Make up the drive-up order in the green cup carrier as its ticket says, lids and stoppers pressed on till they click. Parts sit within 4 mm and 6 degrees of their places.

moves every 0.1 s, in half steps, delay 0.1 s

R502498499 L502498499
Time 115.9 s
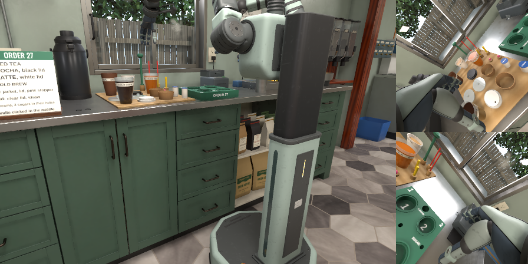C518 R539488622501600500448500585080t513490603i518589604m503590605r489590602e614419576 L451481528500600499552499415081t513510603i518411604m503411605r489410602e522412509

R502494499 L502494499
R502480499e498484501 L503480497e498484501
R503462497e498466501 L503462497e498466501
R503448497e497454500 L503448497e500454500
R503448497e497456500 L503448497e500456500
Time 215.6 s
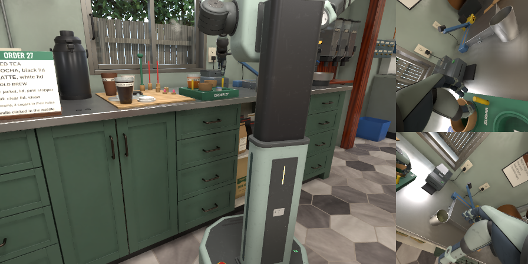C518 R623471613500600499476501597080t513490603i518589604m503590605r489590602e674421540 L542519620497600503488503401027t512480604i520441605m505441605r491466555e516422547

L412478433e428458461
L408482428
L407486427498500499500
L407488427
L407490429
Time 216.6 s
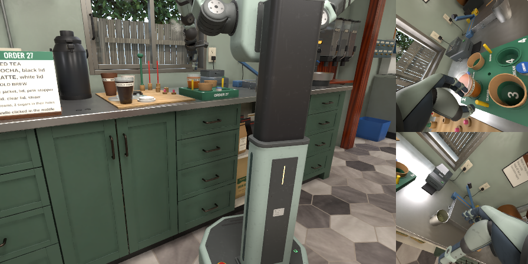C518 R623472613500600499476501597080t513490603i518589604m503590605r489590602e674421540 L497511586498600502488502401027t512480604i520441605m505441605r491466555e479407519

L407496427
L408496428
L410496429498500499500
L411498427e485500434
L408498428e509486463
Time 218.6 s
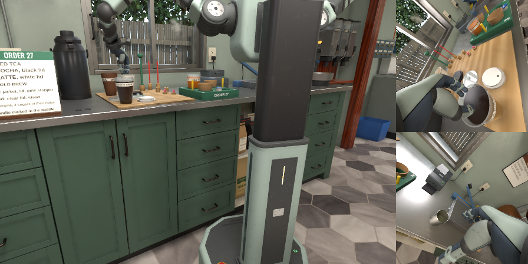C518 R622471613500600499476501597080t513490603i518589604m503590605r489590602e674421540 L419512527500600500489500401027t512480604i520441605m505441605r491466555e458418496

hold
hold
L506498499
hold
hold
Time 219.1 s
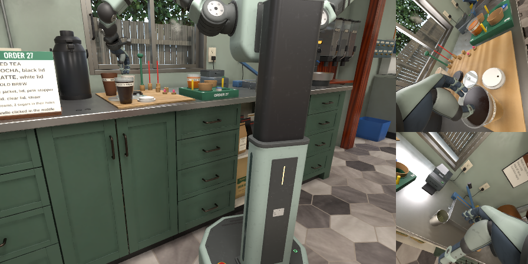C518 R622471613500600499476501597080t513490603i518589604m503590605r489590602e674421540 L419512527500600500489500401027t512480604i520441605m505441605r491466555e458418496

hold
Lt500501500i500498500
L501498498t500512502i500485500m500492501r500500504
Lt499530498i500467495m500476498r499496520
Lt500542490i498456487m499461492r498464541
Lt500540483i498463484m498458486r498431532
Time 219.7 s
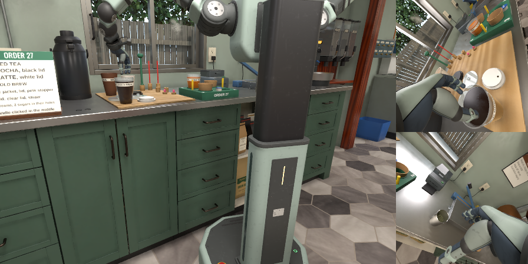C518 R622471613500600499476501597080t513490603i518589604m503590605r489590602e674421540 L419512527500600500489500401062t512498605i520420604m505427605r491466567e458418496

Lt500526485m498472488r499428512
Lt501512491m499484491
Lt501504496r500481491
Lr500494496
Lt500497502i500503503m500504503r500504503
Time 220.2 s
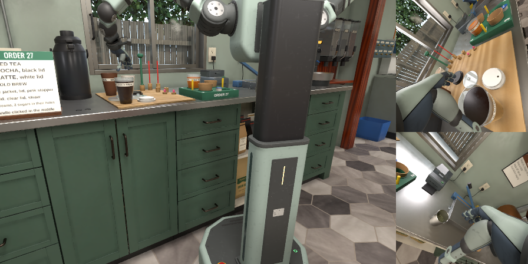C518 R622471613500600499476501597080t513490603i518589604m503590605r489590602e674421540 L419512527500600500489500401081t513531589i518390590m503390591r489391589e458418496

Lt500494505i500506505m500508506r500505505
Lt500490508i500509508m500510508r500504504
Li500504504m500504504r500504504
Lt500498502i500505504m500504503r500505504
Lt500502499r500505503
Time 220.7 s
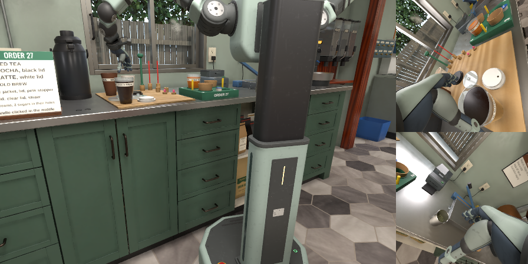C518 R622471613500600499476501597080t513490603i518589604m503590605r489590602e674421540 L419512527500600500489500401081t513522596i518397596m503398598r489396594e458418496

Lt500501499i500503502
Lt500498501
Lt500499501i500502501
Lt500496502i500504502m500502501
L501508498t500499501i500500499m500499500
L499526502i500499499m500499500
L499540502
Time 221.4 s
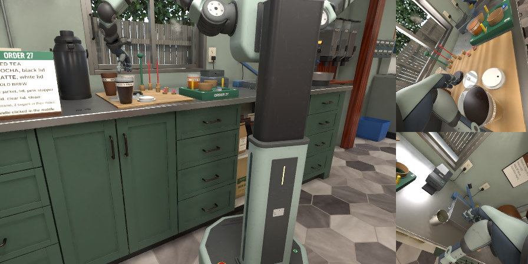C518 R622471613500600499476501597080t513490603i518589604m503590605r489590602e674421540 L419513527500600500489500401081t513521598i518403599m503401600r490400596e458418496

L500540500
L503526499
L503512499
L503502499500500500500
hold
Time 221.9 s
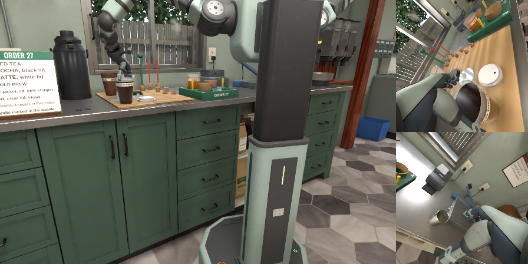C518 R622471613501600499476501597080t513490603i518589604m503590605r489590602e674421540 L419521527500600500489500401081t513521598i518401598m503400600r490400596e454423497

hold
L502498497t500497501i500502501m500504502r500503502
Lt500493503i500505503m500508504r500506504
Lt500490505i500509505m500511505r500509506
Lt500490505i500510506m500511504r500511504
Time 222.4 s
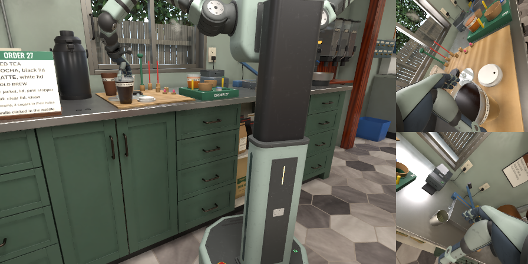C518 R622471613500600499476501597080t513490603i518589604m503590605r489590602e674421540 L419521527500600500489500401081t513517599i518404600m504405602r490404599e454423497

Li500510504m500511502r500512502
Lt500504499i500510503m500510501r500512501
L501498498t500505498i500499500m500501501r500504500
Lt500485504i500502501m500502501
Lt501469505i499507502m500503500
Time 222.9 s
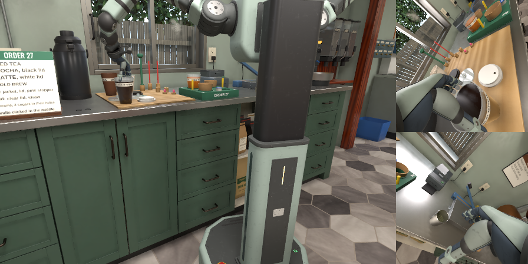C518 R622471613500600499476501597080t513490603i518589604m503590605r489590602e674421540 L419521527500600500489500401081t512517601i518412604m503415606r490418602e454423497

Lt501463505i499518504m500510500
Lt501467504i499519504m500512500r500507501
Lt501469503i499522504m500516500r501509501
hold
Lt500469503m501515500
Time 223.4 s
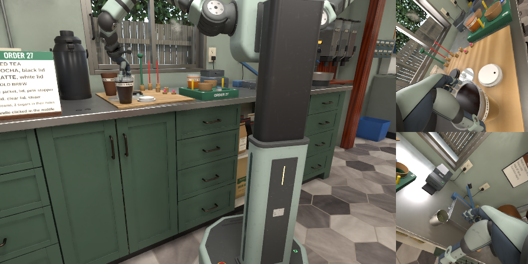C518 R622471613500600499476501597080t513490603i518589604m503590605r489590602e674421540 L419521527500600500489500401081t513510603i518412605m503414605r489417602e454423497

L502498497i499520504
L502484497
L506466499
L520450510500502500500
L539442520
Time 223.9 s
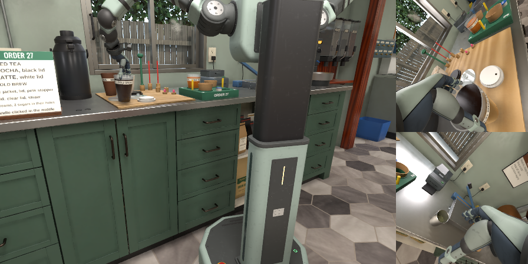C518 R622471613501600499476501597080t513490603i518589604m503590605r489590602e674421540 L419517527500600500489500401081t513512603i518413605m503416606r489419602e456421497

L556446531t498467504m501512500
L567454536
L571464541500502500500
L573468542i498517503
L573472542
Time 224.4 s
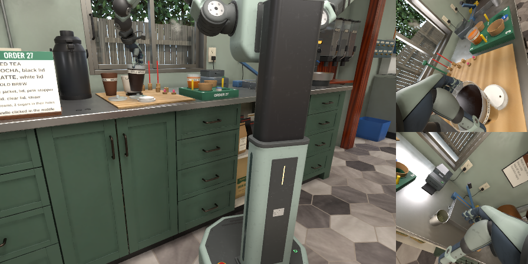C518 R622471613500600499476501597080t513490603i518589604m503590605r489590602e674421540 L435506537500600499487499401081t512513602i519414605m503417606r489419602e468409504

L573474542502502501500
L574476540
L574478540501502498500
L573480542
L575482543500502500500
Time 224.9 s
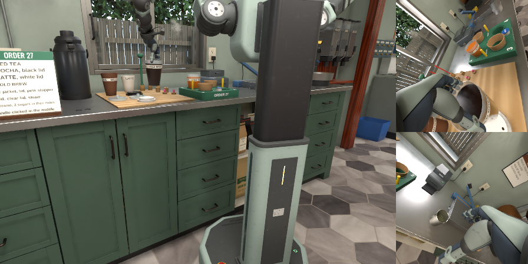C518 R622471613500600499476501597080t513490603i518589604m503590605r489590602e674421540 L454500548500600500486500401081t512512603i518415605m503417606r489419602e483401511

L575482543
L575482543
L575484543500502500500
L575486543
L573486542501502498500
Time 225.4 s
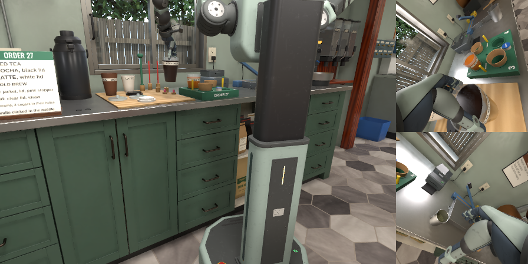C518 R623471613500600499476501597080t513490603i518589604m503590605r489590602e674421540 L473497560500600499484499401081t512512603i518415605m503417606r489419602e500397517

L573488542
L573490542502502501500
L573490542502502501500
L575490543
L575492543501502498500t499468504r501506500e552502500
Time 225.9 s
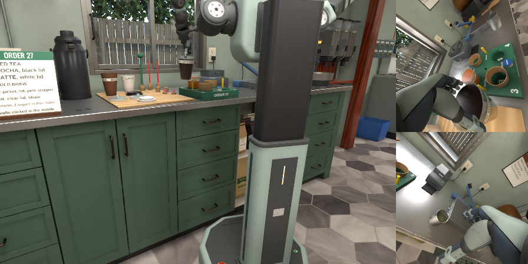C518 R623471613500600499476501597080t513490603i518589604m503590605r489590602e674421540 L492495571500600500483500401081t512512603i518415606m503417606r489419602e518397521

L573494542e533496490
L571494541e520494487
L571496541500502500500i498516503m502511500r501504501e516498489
L573498542e510500495
L575500543502502501500e506502502
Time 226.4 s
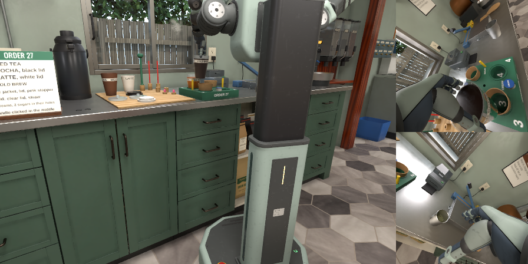C518 R623472613500600499476501597080t513490603i518589604m503590605r489590602e674421540 L512495583500600499482499402081t512512603i518415606m503417606r489419602e528397519

L573502542e502506508
L571506541e496510517
L571510541501502498500e492514523
L569516541e491518532
L567522540500502500500e490524541
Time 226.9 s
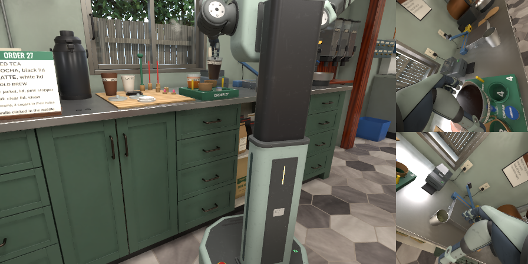C518 R623472613500600499476501597080t513490603i518589604m503590605r489590602e674421540 L531497595500600500480500402081t512512603i518414605m504417606r489419603e528398521

L557528534e485528545
L546534524e483530546
L527534513t500469505e484528537
L511524505e487522527
L501512498
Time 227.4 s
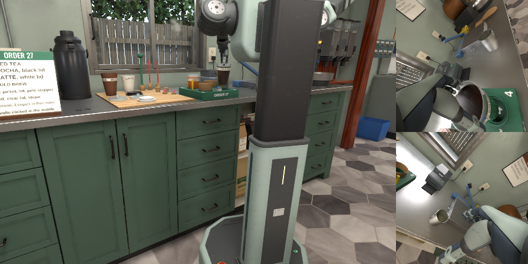C518 R623472613500600499476501597080t513490603i518589604m503590605r489590602e674421540 L544506602500600499480499402081t512513602i518415606m504417606r489419603e525404531

hold
Lt502467501i500514501m499509499
L499502494t502480497i501508499m499505499r500501499
Lt500523497i501483497m499494500r499498499
Lt499527498i501483497m500493500
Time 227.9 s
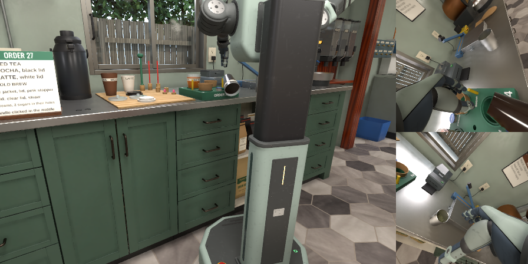C518 R623471613500600499476501597080t513490603i518589604m503590605r489590602e674421540 L544507602500600500480500402028t513473606i517435608m504429605r490424603e524406533

Lt499524498i500489497
Li500499499
Lt500501499i500503500
Lt501490501i500505501m500503500
Lt501500500i500502500m499500500
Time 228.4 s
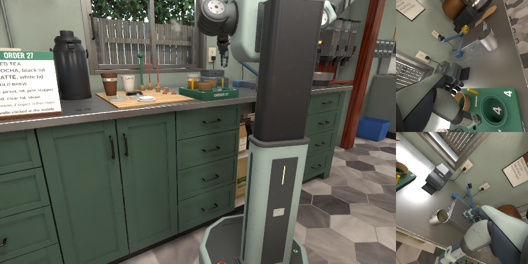C518 R623472613500600499476501597080t513490603i518589604m503590605r489590602e674421540 L544507602500600500480500402065t512499604i518421606m504422605r489421602e524406533

Lt500501500m500499500
hold
Lm500499500
hold
hold
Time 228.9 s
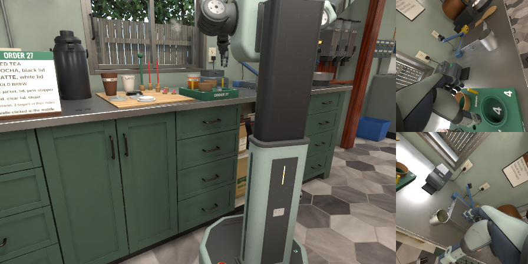C518 R623472613500600499476501597080t513490603i518589604m503590605r489590602e674421540 L544507602500600500480500402064t513499605i518422606m503422605r489421602e524406533

hold
hold
hold
hold
hold
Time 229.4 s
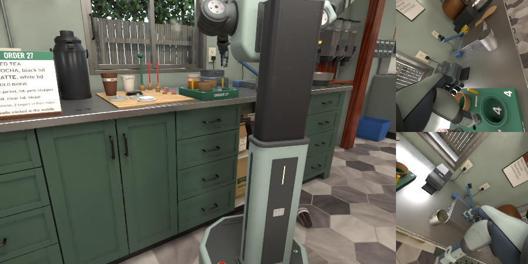C518 R623471613500600499476501597080t513490603i518589604m503590605r489590602e674421540 L544507602500600500480500402064t513499605i518422606m503422605r489421602e524406533

hold
hold
hold
hold
hold
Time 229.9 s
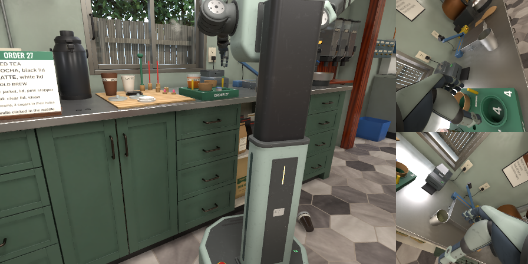C518 R623471613500600499476501597080t513490603i518589604m503590605r489590602e674421540 L544507602500600500480500402064t513499605i518422606m503422605r489421602e524406533

hold
hold
E494502
E475508
E444517
E409527
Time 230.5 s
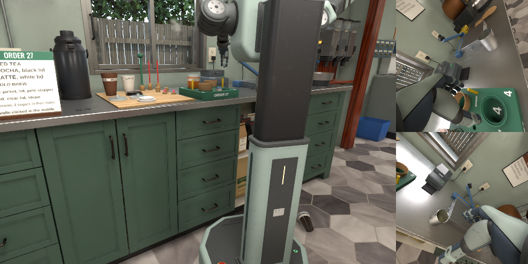C518 R623471613500600499476501597080t513490603i518589604m503590605r489590602e674421540 L544507602500600500480500402064t513499605i518422606m503422605r489421602e524406533

E379536
E360543
E352545
E358543
E376537
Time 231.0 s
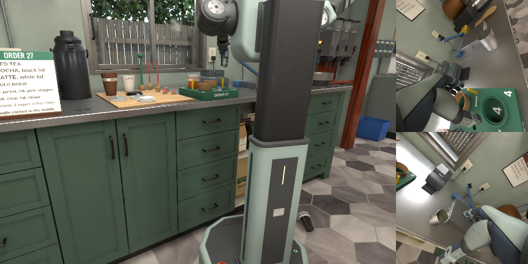C518 R623472613500600499476501597080t513490603i518589604m503590605r489590602e674421540 L544507602500600500480500402064t513499605i518422606m503422605r489421602e524406533

E406529
E443518
hold
hold
hold
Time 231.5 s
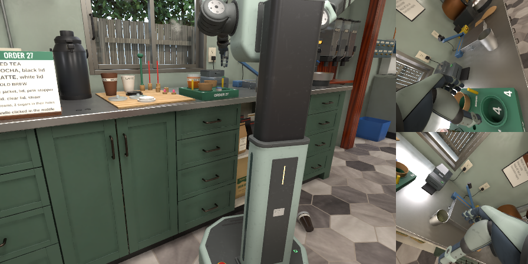C518 R623471613500600499476501597080t513490603i518589604m503590605r489590602e674421540 L544507602500600500480500402064t513499605i518422606m503422605r489421602e524406533

hold
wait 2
R505502497500504500500 L480494491500496500500e478496499
R512504497500508500500e506512506 L460488484500492500500e456490494
R512506497500510500500e507516508 L453484480502492499500
L468490486
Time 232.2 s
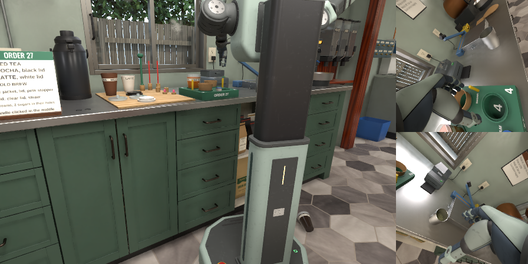C518 R624472613500600499479501598080t513490603i518589604m503590605r489590602e674422540 L540506601500600500482500402064t513499605i518422606m503422605r489421602e520404532

L489496493500498500500
R501498497
hold
hold
hold
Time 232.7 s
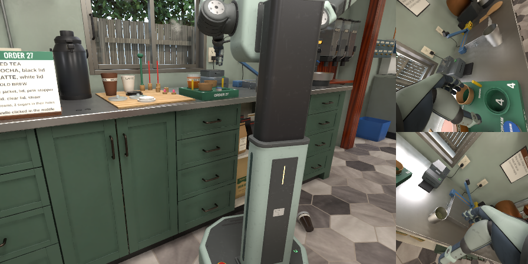C518 R625473613500600499482501598080t513490603i518589604m503590605r489590602e675423541 L537505599500600500485500401064t513499605i518422606m503422605r489421602e517403530

R502500496500504500500 L479494489500496500500t500502500i500498500m500499500r500499500
R511504495500508500500 L459490483500492500500t500506500i500495500m500495500r500495500
R522508494499514498500 L435484474500488500500t500509500i500492500m500492500r500492500
R526512493499518498500 L419480467500486500500t500510498i500490498m500489499r500490500
R532514495499520498500 L406478461502484499500t500510496i500490496m500489497r500489498
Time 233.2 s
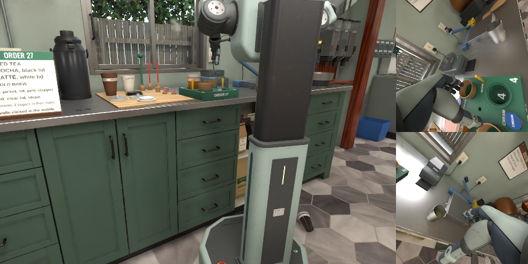C518 R628474613500600498487502599080t513490603i518589604m503590605r489590602e676423540 L529504597500600500490500401075t512504605i518417606m503418606r489417602e513401527

R536516494499522498500 L402478459502482499500t500511495i500490495m500489496r500489496
R539518495499524498500 L401478460500482500500t500511494i500489493m500489494r501490494
R541518494501526497500 L401480460498482501500r500492495
R541520494501526497500 L401484457498482501500i500495497m500495497
R538520493499526498500 L400486455500480500500t500503499
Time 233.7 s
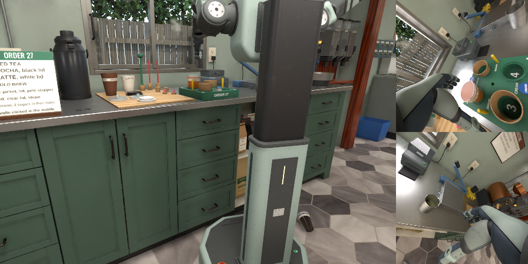C518 R638479612501600497508502600080t513490603i518589604m503590605r489590602e678426539 L504498587500600500505500400081t513520598i518402598m503401600r490401597e500396516

R538520493499526498500 L400488455500480500500t500501499r500499499
R538518493499524498500 L401492452500480500500
R537520492499524498500 L401494452500478500500
R537520492499526498500 L402496450500476500500
R537522492499526498500 L403498449500476500500
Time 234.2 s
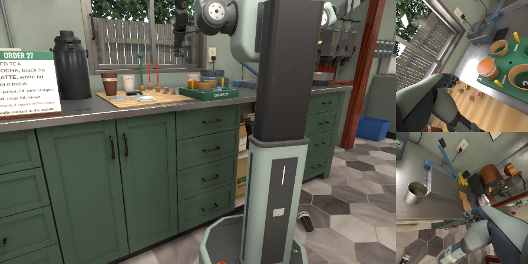C518 R648484611502600496530503595080t513490603i518589604m503590605r489590602e679428539 L479496576500600500523500403081t513522597i518400598m503399599r489399595e489395503

R538524493499524498500e496494500 L406500445500478500500
R537524492499524498500e492484498 L406502442498478501500e491500477
R536522490501526497500e490480499 L409502438498476501500e510494497
R534526491499526498500e488480503 L412502436501474502500e511494503
R536528490499524498500e486482504 L417504433501476502500e506498506
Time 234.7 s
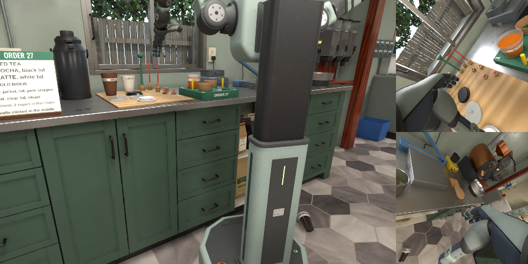C518 R658490609502600495551503586080t513490603i518589604m503590605r489590602e678426539 L454496562500600500543500410081t513522597i518400598m503399599r489399595e484396495

R534528491499524498500e484482505 L419506428500476500500e508500516
R533528489499524498500e482482509 L423508423500476500500e509502527
R532530488499526498500e479482512 L427508418500476500500e503504531
R532532488499526498500e479482515 L432506415498476501500e496508533
R532534488499524498500e478484518 L437506412500476500500e490512534
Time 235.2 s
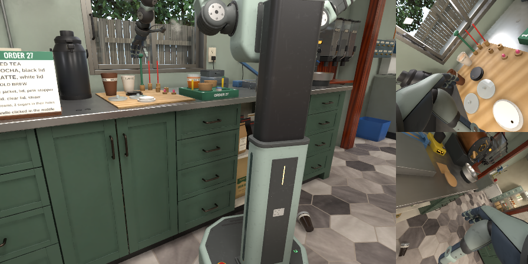C518 R667498607502600493569504572080t513490603i518589604m503590605r489590602e675422540 L434497543500600500562500421081t513522597i518400598m503399599r489399595e485396499

R531534486499524498500e479490520 L440508408500476500500e484518535
R530534484499524498500e486500523 L445508405500476500500e476524533
R530536484499524498500 L448508403500478500500e468528531
R530536484499526498500 L452508401500478500500e461528512
R528538485499526498500 L456510400500478500500e458528497
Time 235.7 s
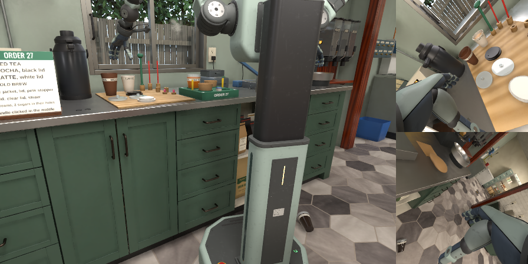C518 R675508604502600491583503555080t513490603i518589604m503590605r489590602e671421545 L418499520500600500577500436081t513522597i518400598m503399599r489399595e480401507

R528538485499524498500 L459512398500476500500e457526486
R529538482501524497500 L463512396500478500500e458522474
R527538483501526497500 L466512397500478500500e457524472
R527540483499526498500 L467512396500478500500e457530475
R527542483499524498500 L470514397498478501500e458530469
